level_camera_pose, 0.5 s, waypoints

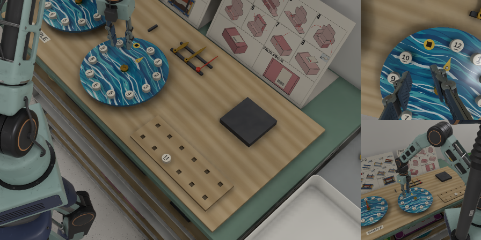R -185 1091 1044, 0 100 0, 96 0 -28, 38. Base. Camera 1192, 0 83 56, 100 0 0
R454773511500600500596500472038 B500500500

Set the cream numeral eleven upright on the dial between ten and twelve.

R470769469500600500596500471038
